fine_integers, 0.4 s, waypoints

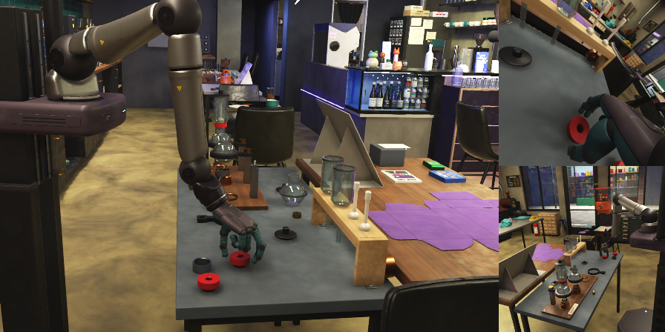R 515 -145 29, 0 0 -100, 98 -21 0, 62, tips 15 8 124, 24 85 125, 6 85 125, -10 40 66, -22 39 60. Base. Camera 597 -1229 544, -6 96 -26, 100 7 3
51502,-14527,2914,-24398,-19717,-27,6180,1473,846,12441,2383,8524,12518,628,8528,12510,-1009,3993,6578,-2160,3867,5995,0,0,0

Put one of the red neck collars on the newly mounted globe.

51453,-14499,2247,-24393,-19717,-78,6081,1485,873,12437,2383,8424,12518,624,8577,12511,-1015,3986,6577,-2109,3919,5952,-2,9,0
